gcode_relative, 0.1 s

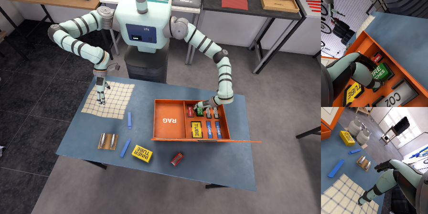R 557 -99 190, 0 0 -100, 100 0 0, 81, tips 13 -10 103, 18 89 104, 3 90 105. L 461 441 24, 2 1 -100, -17 99 0, 33, tips 12 -14 105, 17 -59 105, 3 -60 105. Base. Camera 961 256 879, -49 -7 -87, -17 99 2

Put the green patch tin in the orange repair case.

T2 G91 G1 X0.0 Y0.0 Z0.0 A0.0 B0.0 C0.0 S18.3
T2 M100 (thumb) -0.7 3.8 1.4
T2 M100 (index) 0.4 -3.1 1.1
T2 M100 (middle) -0.2 -2.1 0.8
